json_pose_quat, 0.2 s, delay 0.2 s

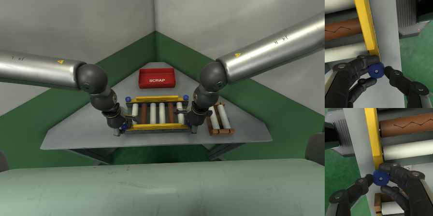R 353 -148 92, 1 0 -100, 100 -6 1, 24, tips 0 -18 144, 23 9 144, 0 24 147, -23 9 144. L 352 172 92, 0 0 -100, -97 26 0, 25, tips 0 18 144, 23 -10 144, 0 -24 148, -23 -10 144. Base. Head -2 59. Camera 121 -2 641, 52 -2 -86, -3 -100 0
{"right": {"position": [0.353, -0.148, 0.092], "rotation": [0.002, 0.728, 0.685, 0.003], "gripper": 0.024, "thumb": [0.000, -0.018, 0.144], "index": [0.023, 0.009, 0.144], "middle": [0.000, 0.024, 0.147], "ring": [-0.023, 0.009, 0.144]}, "left": {"position": [0.352, 0.172, 0.092], "rotation": [0.001, -0.609, 0.793, -0.002], "gripper": 0.025, "thumb": [0.000, 0.018, 0.144], "index": [0.023, -0.010, 0.144], "middle": [0.000, -0.024, 0.148], "ring": [-0.023, -0.010, 0.144]}, "base": [0.000, 0.000, 0.000], "head": [-0.034, 1.027]}

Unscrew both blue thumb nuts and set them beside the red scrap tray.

{"right": {"position": [0.357, -0.148, 0.103], "rotation": [0.001, 0.797, 0.604, 0.001], "gripper": 0.021, "middle": [0.000, 0.025, 0.147]}, "left": {"position": [0.357, 0.172, 0.104], "rotation": [0.003, -0.523, 0.852, -0.003], "gripper": 0.021, "thumb": [0.000, 0.018, 0.145], "index": [0.023, -0.009, 0.144], "middle": [0.000, -0.025, 0.148]}, "base": [0.000, 0.000, 0.001], "head": [-0.036, 1.026]}
